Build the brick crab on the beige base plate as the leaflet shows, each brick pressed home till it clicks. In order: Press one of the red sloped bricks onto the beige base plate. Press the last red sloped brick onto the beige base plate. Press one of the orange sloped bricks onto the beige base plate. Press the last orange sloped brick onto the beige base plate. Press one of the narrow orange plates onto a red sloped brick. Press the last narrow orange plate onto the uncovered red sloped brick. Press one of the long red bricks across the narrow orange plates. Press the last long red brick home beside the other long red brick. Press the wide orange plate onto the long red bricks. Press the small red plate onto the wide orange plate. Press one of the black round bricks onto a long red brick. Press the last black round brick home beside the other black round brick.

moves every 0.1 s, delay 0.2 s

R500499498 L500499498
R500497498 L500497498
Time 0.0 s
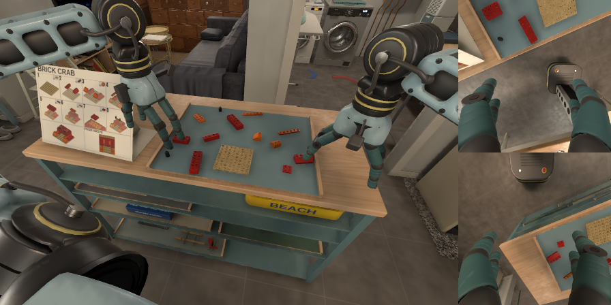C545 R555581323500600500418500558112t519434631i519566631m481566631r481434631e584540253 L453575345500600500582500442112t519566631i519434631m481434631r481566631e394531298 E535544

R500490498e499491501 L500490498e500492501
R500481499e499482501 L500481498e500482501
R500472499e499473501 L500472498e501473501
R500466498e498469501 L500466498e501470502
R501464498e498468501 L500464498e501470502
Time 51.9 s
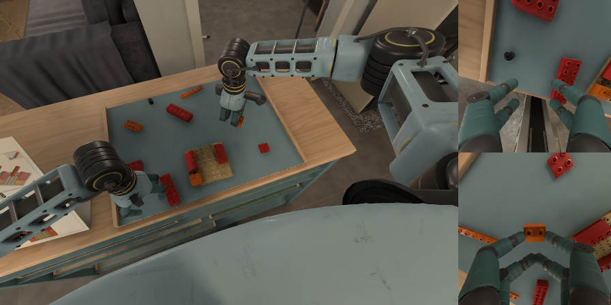C564 R500637349499600501470501405025t518480630i519521631m481506625r481496625e568562321 L441638284500600500580500559049t518533631i519467631m481467631r481533631e383586234 E481563

R497498464500451500500
R498499465500452500500
R497499465500452500500
R497500465499452500500
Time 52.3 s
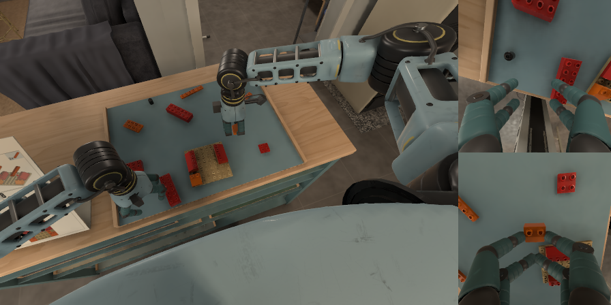C564 R499636338499600500524500403025t518480630i519521631m481506625r481496625e570559320 L441638284500600500580500559049t518533631i519467631m481467631r481533631e383586234 E481563

R497499465499451500500
R497499465499451500500
R497499465500451500500e496496502
R497500465500452500500e495496502
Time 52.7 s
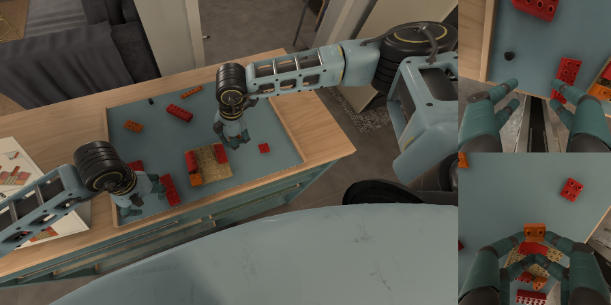C564 R497635327500600500571500429025t518480630i519521631m481506625r481496625e571559320 L441638284500600500580500559049t518533631i519467631m481467631r481533631e383586235 E481563

R497500464499452500500e492495503
R497500464499452500500
R497500464499452500500
R498504465500457500500
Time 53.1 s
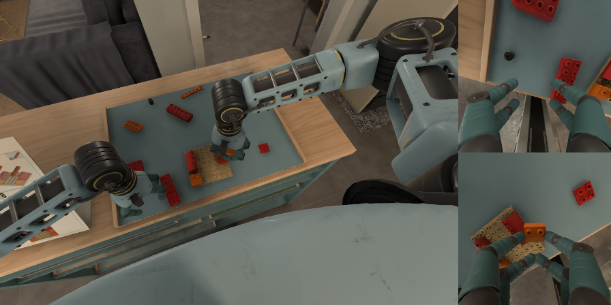C564 R496636316500600500597500476025t518480630i519521631m481506625r481496625e570558321 L440638284500600500580500559049t518533631i519467631m481467631r481533631e383586235 E481563

R498508467500465500500
R499513476500477500500
R499514485
R500511494
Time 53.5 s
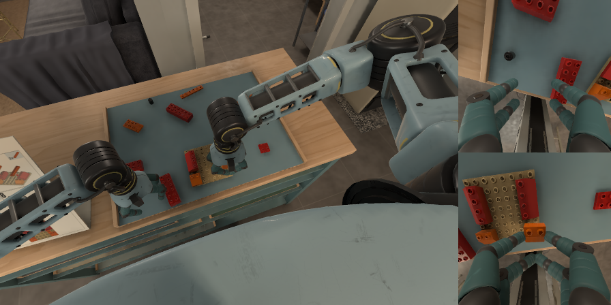C564 R495637305500600500598500522025t518480630i519521631m481506625r481496625e566558322 L441638284500600500580500559049t518533631i519467631m481467631r481533631e383586235 E481563

hold
hold
hold
R501499499500500500500
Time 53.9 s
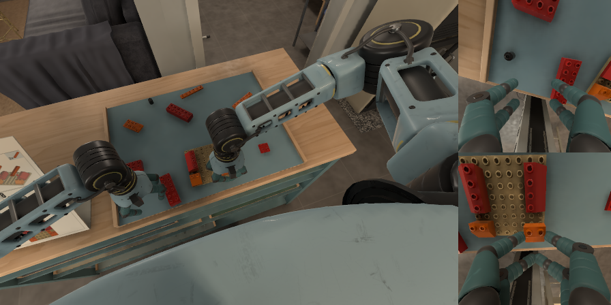C564 R495640303500600499596500528025t518480630i519521631m481506625r481496625e564560322 L441638284500600500580500559049t518533631i519467631m481467631r481533631e383586235 E481563

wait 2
R501503500500500499500
R502507500501501498500
R502509500
R502509500
R501507499
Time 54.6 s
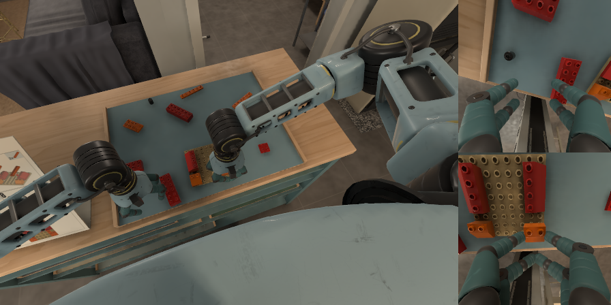C564 R495641303501600499596499528025t518480630i519521631m481506625r481496625e564560322 L440638284500600500580500559049t518533631i519467631m481467631r481533631e383586235 E481563

R501505499
R501503498
R501502497
R502501499
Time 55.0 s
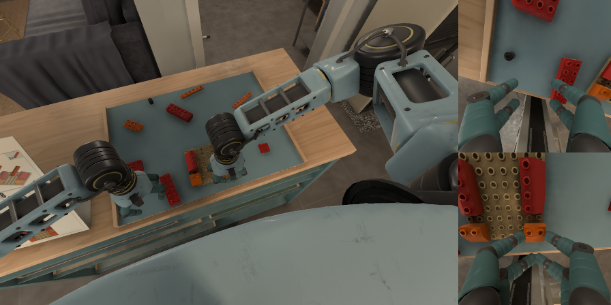C564 R495644303502600500596498528025t518480630i519521631m481506625r481496625e563562322 L441638284500600500580500559049t518533631i519467631m481467631r481533631e383586235 E481563

R502500501
R501500502
R499500502
R497500500
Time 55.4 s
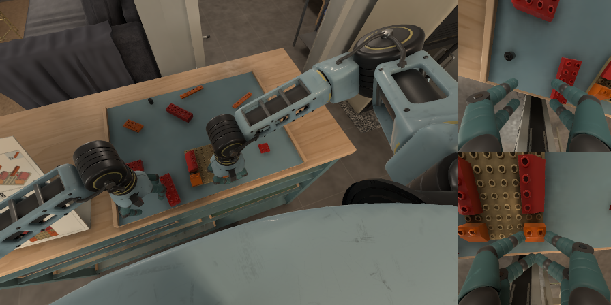C564 R496644303502600500596498528025t518480630i519521631m481506625r481496625e564562322 L441638284500600500580500559049t518533631i519467631m481467631r481533631e383586235 E481563

R497500498
R499500497
R502501497
R502504498
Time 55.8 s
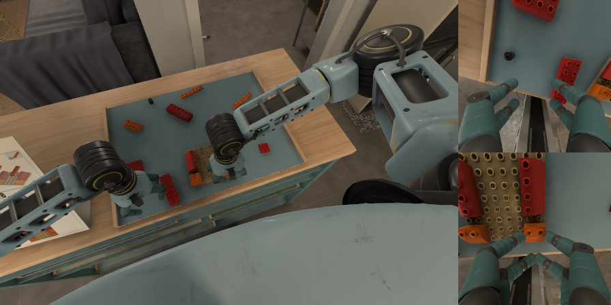C564 R495644304502600500596498527025t518480630i519521631m481506625r481496625e563562322 L440638284500600500580500559049t518533631i519467631m481467631r481533631e383586235 E481563

R502508499t500526489i500459476
R502511500
R502513500
hold
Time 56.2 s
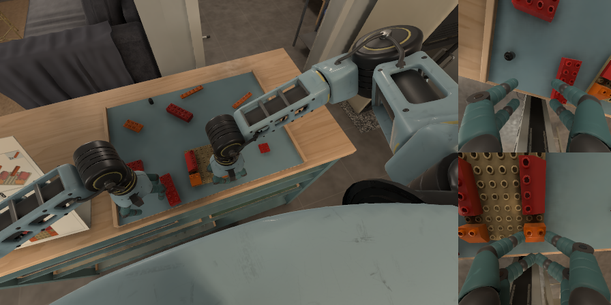C564 R495645303502600500596498528025t519480630i519521631m481506625r481496625e563562322 L441638284500600500580500559049t518533631i519467631m481467631r481533631e383586235 E481563

Rt500527488i500460477
R502504500
R502499500
R502498500
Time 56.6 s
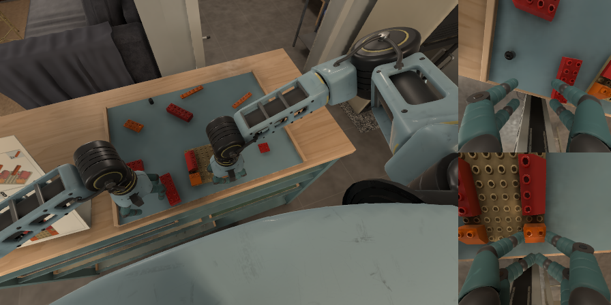C563 R495646304501600501596498527024t518480630i519521630m481506625r481496625e563563323 L440638285500600500580500559049t518533631i519467631m481467631r481533631e383586236 E481563

hold
hold
R501499498
hold
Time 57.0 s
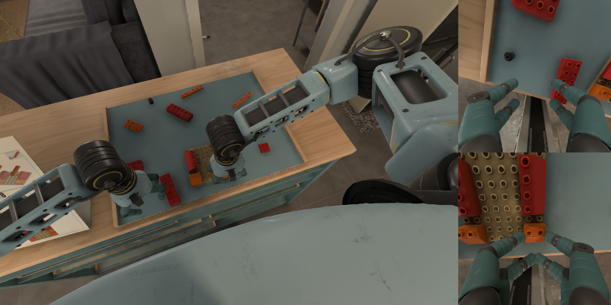C564 R495645303502600500596498528025t518480630i519521631m481506625r481496625e563562322 L441638285500600500580500559049t518533631i519467631m481467631r481533631e383586235 E481563

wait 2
Rt500518493i500472487m500486492r500514492
R500498499t500504499i500493498m500497498r500503498
Rt500498500i500502500m500501500r500499500
Rt500496500i500503500m500503500r500497500
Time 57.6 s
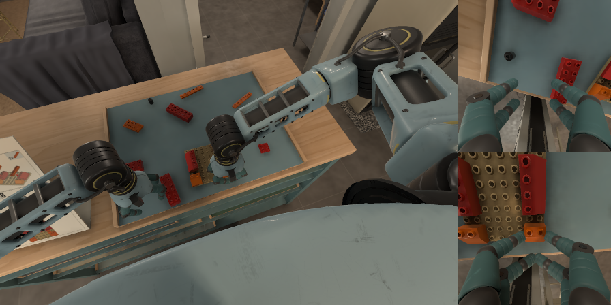C564 R495645303502600500596498527025t518480630i519521631m481506625r481496625e563563322 L441638284500600500580500559049t518533631i519467631m481467631r481533631e383586235 E481563

R501498500t500493500i500506500m500509502r500491502
R501497500t500488501i500511500m500517504r500481504
R501492500t500492501i500508500m500519504r500479505
R503487500t500496501i500504500m500516504r500483504
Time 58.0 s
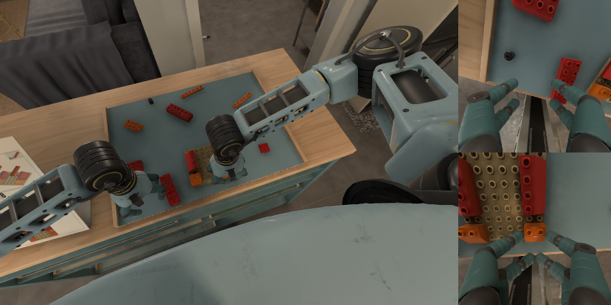C564 R495645303502600500596498528033t518476630i519525631m481510626r481492626e563562322 L441638284500600500580500559049t518533631i519467631m481467631r481533631e383586235 E481563

R512479505500504500500m500510502r500489502
R524474512500510500500m500506501r500494501
R541477522500519500500e550482487
R555485530500526500500r500498500e563484478
